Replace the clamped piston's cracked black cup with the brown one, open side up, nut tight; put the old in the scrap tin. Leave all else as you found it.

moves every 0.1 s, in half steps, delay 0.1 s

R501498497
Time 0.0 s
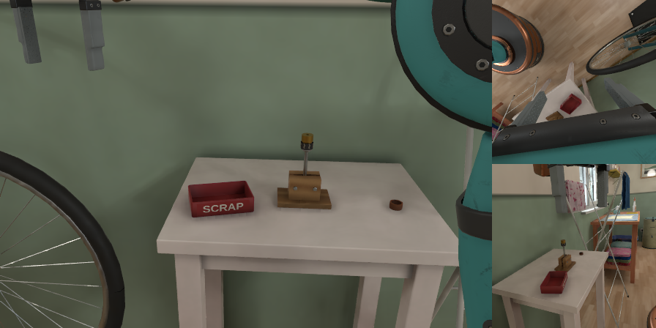C522 R441519394500600500410500544110

E503509
E510533
E520567
E529601
E537626
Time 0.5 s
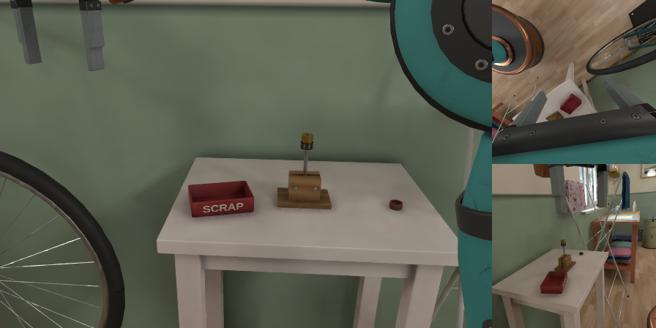C522 R441520395500600500410500544110

E540638
E539633
E533613
E523579
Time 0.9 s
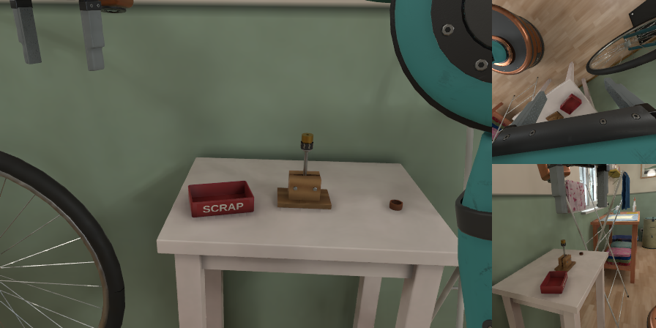C522 R441520395500600500410500544110

hold
hold
hold
hold
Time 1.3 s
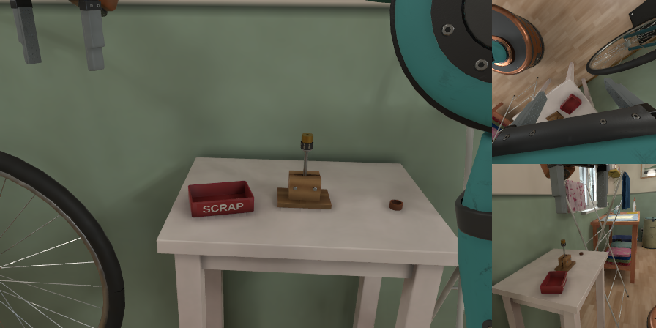C522 R441520395500600500410500544110

hold
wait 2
R513500505500502500500
R531504514500504500460
R558512532500514500460
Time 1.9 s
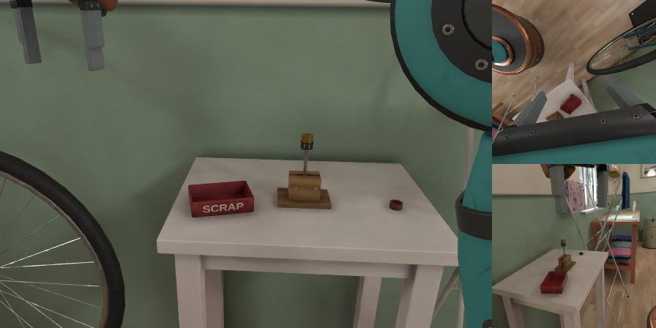C522 R441520395500600500410500544110

R581518546500528500460
R601524560500550500460
R614528566502568499476
R620530569502584499500
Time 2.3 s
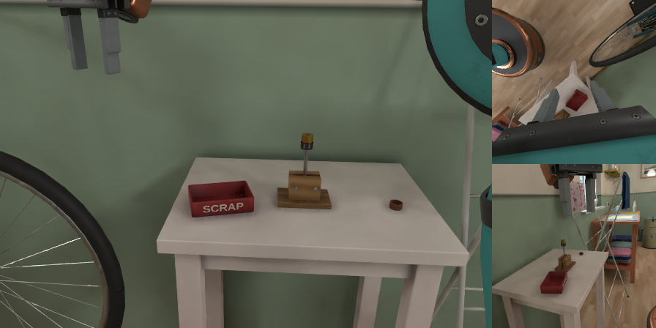C522 R452523401500600499417500555049

R620532570502594499500
R620532571501600499500
R619534571501602498500
R621534570501602498500
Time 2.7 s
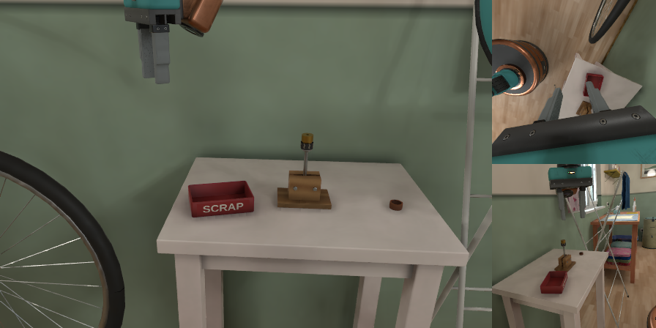C522 R471528413500600499453500588046

R621534570501602498500
R620534570502602500500
R620534570502604500500
R619536569502604500500
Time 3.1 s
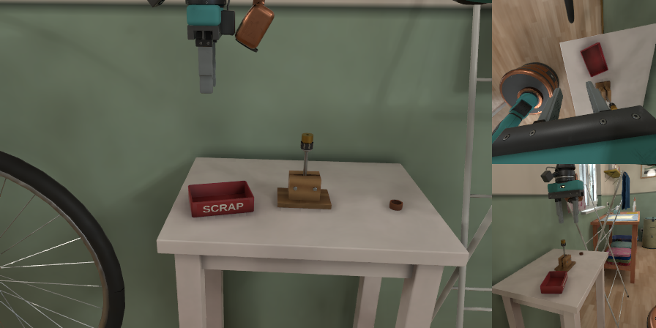C522 R490534425500600500507500600046

R620536570500602498500
R619538570499602498500
R619538571499600498500
R619540571502592499500
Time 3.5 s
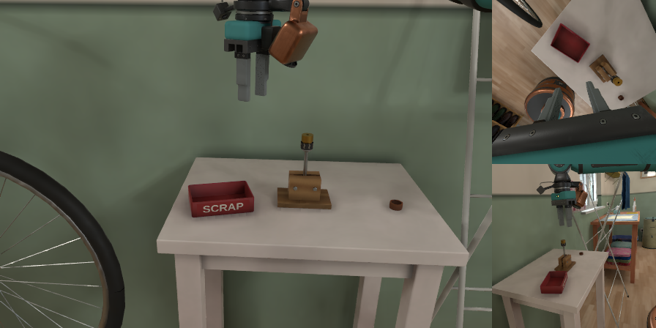C522 R509540436500600500560501580046

R616540568501578499500
R607538561501556498500
R592536553501536498500
R566532537500520500500
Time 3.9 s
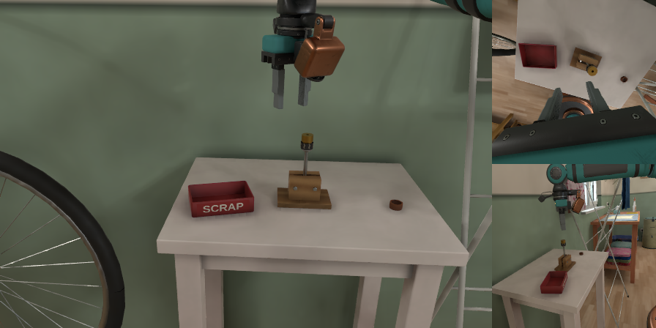C522 R528547448500600500590500545046

R544522524
R524512510
hold
hold
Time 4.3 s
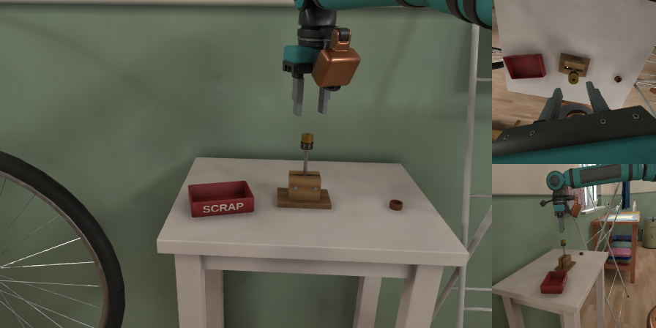C522 R537552453500600499593501536046

R501498498
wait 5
R500494494
hold
hold
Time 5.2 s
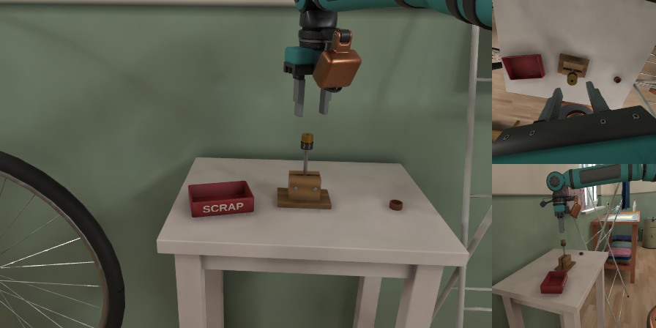C522 R537552453500600500593500537046

hold
hold
R499514497
R497530497501502498500
R497548497
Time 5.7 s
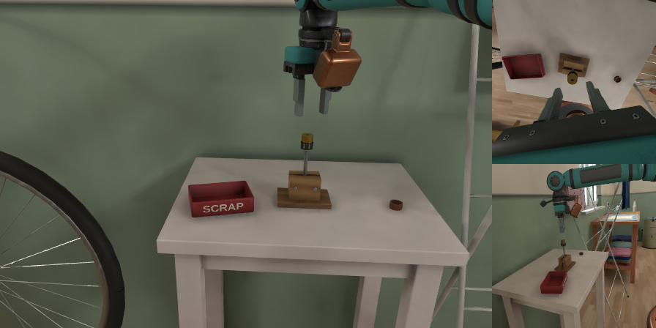C522 R537553453500600500593500537046

R496552494500504500500
R498552495
R498546495502504501500
R499532497
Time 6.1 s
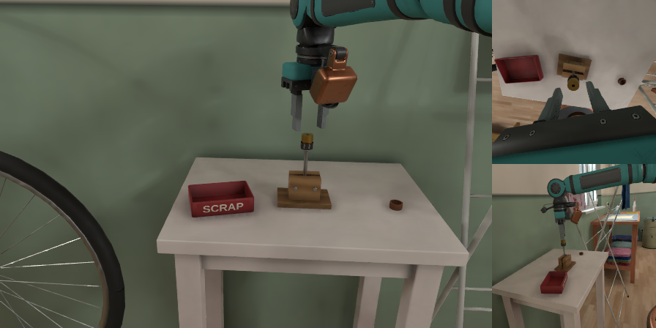C522 R536561453500600500594500535046

hold
R501504498500500500500
hold
R501498496500500500460
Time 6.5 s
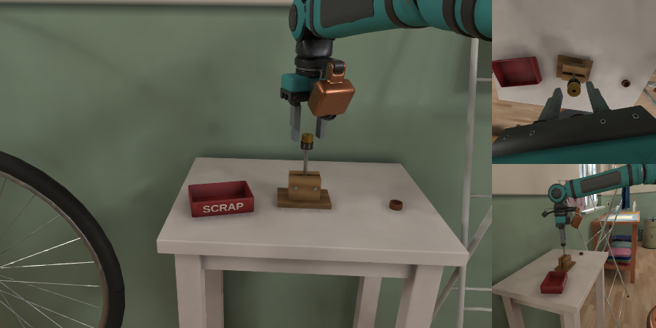C522 R536564453500600500594500534046

R501498496500500500460
R501498496500500500460
hold
hold
